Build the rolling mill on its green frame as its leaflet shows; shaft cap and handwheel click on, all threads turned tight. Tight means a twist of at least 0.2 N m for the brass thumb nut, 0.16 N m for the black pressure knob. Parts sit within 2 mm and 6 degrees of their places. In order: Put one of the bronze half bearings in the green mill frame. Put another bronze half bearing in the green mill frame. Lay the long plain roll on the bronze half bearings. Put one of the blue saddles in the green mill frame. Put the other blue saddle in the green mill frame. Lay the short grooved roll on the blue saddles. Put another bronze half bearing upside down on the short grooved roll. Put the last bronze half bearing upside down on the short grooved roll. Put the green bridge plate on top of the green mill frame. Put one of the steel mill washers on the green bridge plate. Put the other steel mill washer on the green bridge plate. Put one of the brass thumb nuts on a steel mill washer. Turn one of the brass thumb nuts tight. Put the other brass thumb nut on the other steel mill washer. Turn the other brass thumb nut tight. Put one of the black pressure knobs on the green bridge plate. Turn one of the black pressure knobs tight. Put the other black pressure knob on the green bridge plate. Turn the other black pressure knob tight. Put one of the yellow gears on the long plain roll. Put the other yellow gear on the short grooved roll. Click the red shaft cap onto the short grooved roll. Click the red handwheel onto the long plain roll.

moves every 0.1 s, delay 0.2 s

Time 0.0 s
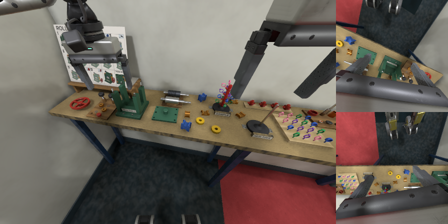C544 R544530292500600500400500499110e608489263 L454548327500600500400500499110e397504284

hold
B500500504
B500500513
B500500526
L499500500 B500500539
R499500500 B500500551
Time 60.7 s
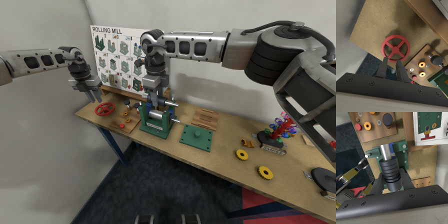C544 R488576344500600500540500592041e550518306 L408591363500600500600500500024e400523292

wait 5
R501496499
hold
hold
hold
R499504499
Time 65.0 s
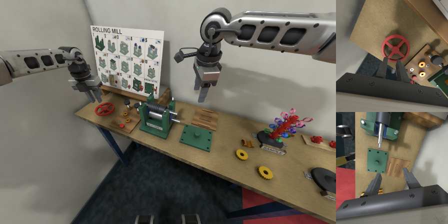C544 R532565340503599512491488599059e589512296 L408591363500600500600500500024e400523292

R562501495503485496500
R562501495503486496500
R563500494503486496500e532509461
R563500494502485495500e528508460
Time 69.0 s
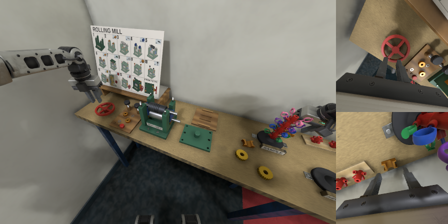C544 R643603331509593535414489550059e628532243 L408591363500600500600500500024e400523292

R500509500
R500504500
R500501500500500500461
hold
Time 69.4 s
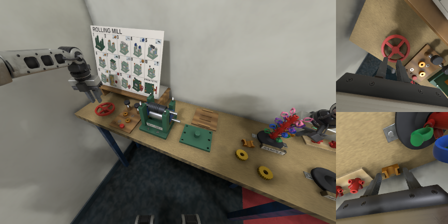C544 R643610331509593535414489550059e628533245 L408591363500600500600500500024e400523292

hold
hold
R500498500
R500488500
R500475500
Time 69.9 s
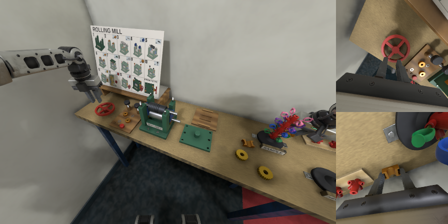C544 R643610331508593535414489550043e628533245 L408591363500600500600500500024e400523292

R500459500
R499446500
R500439500
R499439500499501500500
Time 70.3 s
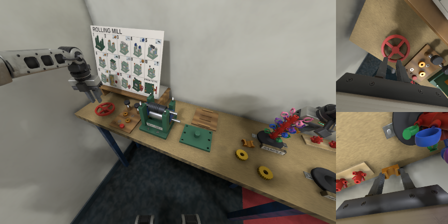C544 R643601331509593535414489550043e628532242 L408590363500600500600500500024e400523292

R494442500499503500500
R487447501499507501500
R474460502497514503500
R461475503496521505500
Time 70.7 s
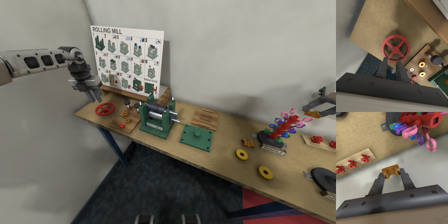C544 R642575330509594534415490552043e628530240 L408591363500600500600500500024e400523292

R449491503495528505500
R442502503495532505500e493491526
R440509504495534504500
R440509504496535503500
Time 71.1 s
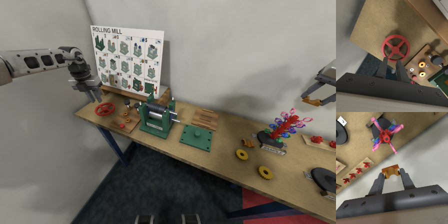C544 R626563331513596526434489575043e627528247 L408591363500600500600500500024e400523292

R439510503496536502500
R440510503496536501500
R442517502497538500500
R448525502497540498500e473499542
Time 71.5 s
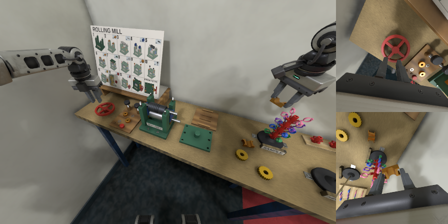C544 R601567333519598511479492598043e622524263 L408590363500600500600500500024e400523292

R461538501498541496500e475505535
R474549500499541495500e479513527
R488555498499537494500
R497554498499532493500
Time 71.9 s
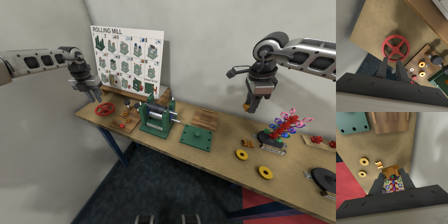C544 R579577334524597495535496594043e611525280 L408591363500600500600500500024e400523292

R500546498500526494500
R500536498500520495500
R500524499500512497500
R500516500500505498500
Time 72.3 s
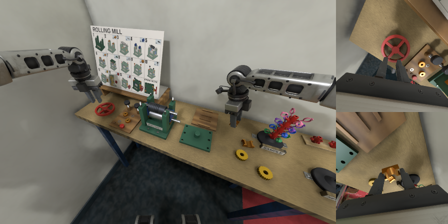C544 R576600333527594481574492567043e605533288 L408591363500600500600500500024e400523292

R501510500
R500508500
R500506500
R500505500
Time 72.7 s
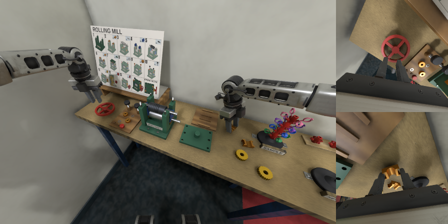C544 R576608333528593478581490558043e602537289 L408591363500600500600500500024e400523292

R500503500
hold
hold
hold
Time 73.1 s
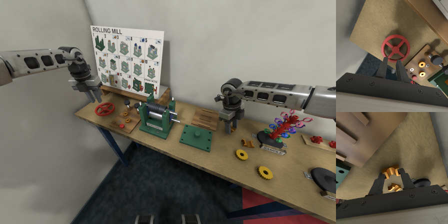C544 R576611333528593478581490558043e602538290 L408591363500600500600500500024e400523292

hold
hold
hold
R500500500500500500519
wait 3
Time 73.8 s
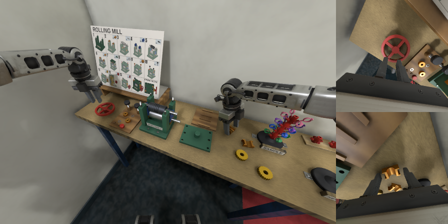C544 R576611333528593478581490558062e602538290 L408591363500600500600500500024e400523292

R499495501
R497487502
R496483503501495500500
R497486502502487500500
R499492501502477499482
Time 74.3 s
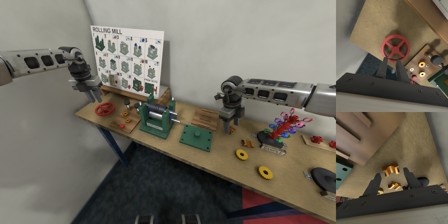C544 R575607333528593478580490559062e602537290 L408591363500600500600500500024e400523292

R500496500501467497500
R500497499501461495500
R500497499500458493500e506492495
R500497499499458490500
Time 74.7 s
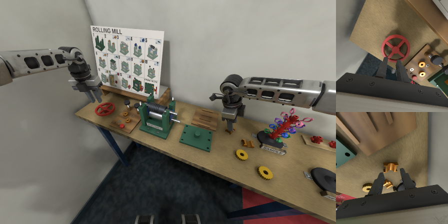C544 R575604334536593493552486585044e604535288 L408591363500600500600500500024e400523292

R500497498498459487500
R499497498497460486500
R499497499497463484500
R499497500497468485500
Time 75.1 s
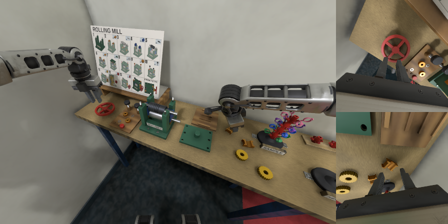C544 R575602333548586518491485598044e606532287 L408591363500600500600500500024e400523292

R499497499497475486500e498493502
R499498499497482489500
R499499500498489493500
R500499500499495496500
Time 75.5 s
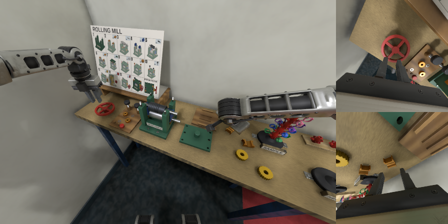C544 R574601333553576536448496585044e606529287 L408590363500600500600500500024e400523293

R501499500500498499500
R500500500500499500500
hold
hold
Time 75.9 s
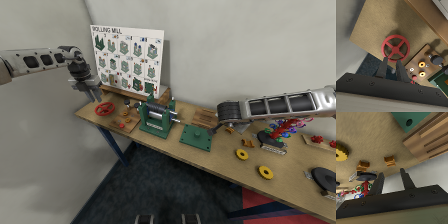C544 R574600333554574540441500581044e605528287 L408590363500600500600500500024e400523292

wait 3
R500508500
R500515500
R500520500
R500520500
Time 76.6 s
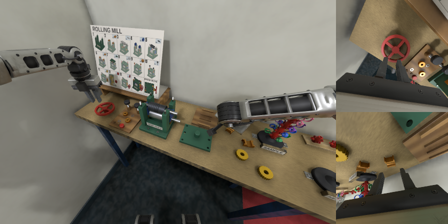C544 R574601333554574540441500581044e605529287 L408590363500600500600500500024e400523292

R500515500
R500509500
R500504500
R500502500500500500476
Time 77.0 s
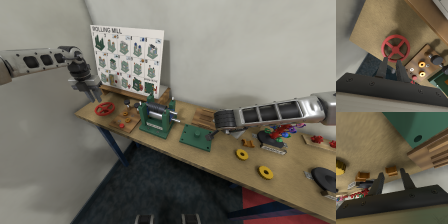C544 R574609333554574540441500581044e603533289 L408590363500600500600500500024e400523292

hold
hold
hold
R500498500
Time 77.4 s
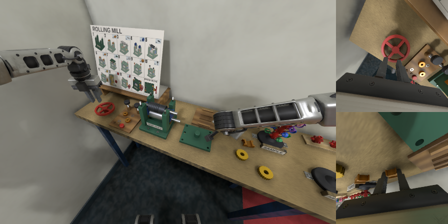C544 R574610333554574540441500581028e603533289 L408590363500600500600500500024e400523292

R499491500501501505490
R498482500502502511500
R496475500503505522500
R493472498503508532500
R490475493502510538500
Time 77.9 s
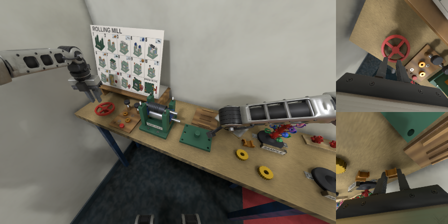C544 R573605332546579540443492582028e607531286 L408590363500600500600500500024e400523292

R487481487500511540500e530497449
R484492478496511540500
R481501471493512540500
R479507465490512539500
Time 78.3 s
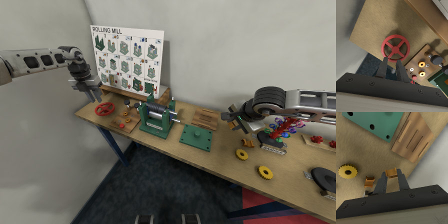C544 R569597328503593537469465589028e621529266 L408591363500600500600500500024e400523292

R478508464487511538500
R480508464484510536500
R482507467483508533500
R486505473485506527500
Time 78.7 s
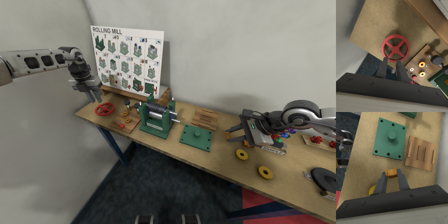C544 R560599314456586526504473596028e627532247 L408591363500600500600500500024e400523293

R489504479487504520500
R492505486491503512500
R496508492495501506500
R498509497498500503500
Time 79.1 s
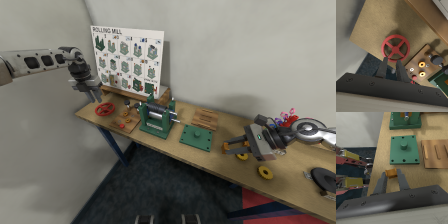C544 R554601304430569515518497598028e628533240 L408591363500600500600500500024e400523292

R499509499
R500507499
R500505500
R500503500
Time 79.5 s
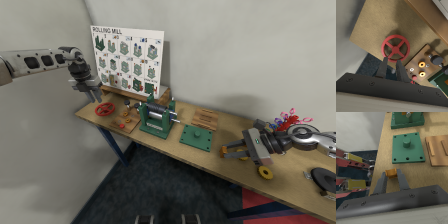C544 R554605302427567514519500598028e628534241 L408591363500600500600500500024e400523292

hold
hold
R500501500500500500514
hold
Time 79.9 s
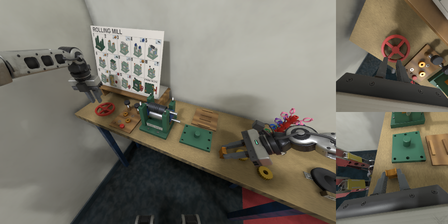C544 R554606302427567514519500598028e628534242 L408591363500600500600500500024e400523292

hold
hold
R503496499
R508489498501499499500
R509487498505495495500
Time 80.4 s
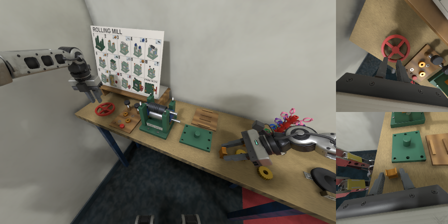C544 R554606302427567514519500598042e628534242 L408591363500600500600500500024e400523292

R505491499510488489500
R500497500514481484503
R498500500518474479500
R497501501519468476500
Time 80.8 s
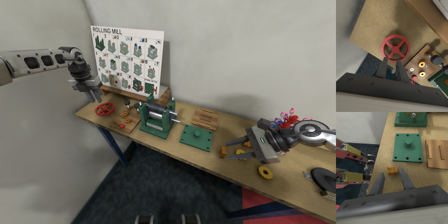C544 R556602302433573512506489599042e628533238 L408591363500600500600500500024e400523293

R497500501517465475500
R498500501515464476500e495496531
R499500501512462477500
R499499500509461477500
